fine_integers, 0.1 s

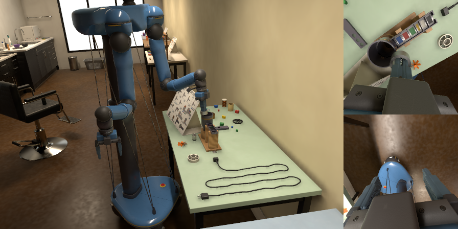R 135 -521 187, 0 0 -100, -82 -58 0, 94. L 461 60 234, 11 -5 -99, -24 -97 2, 3. Base. Camera 883 -1447 886, -36 84 -40, 93 37 -5
13469,-52051,18728,-27871,14456,37,9400,46071,5995,23402,30774,-3726,1833,348,0,0,0

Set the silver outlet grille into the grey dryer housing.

13501,-52022,18745,-27880,14460,40,9400,47061,10064,22679,31081,-2808,1346,800,7,-13,-3
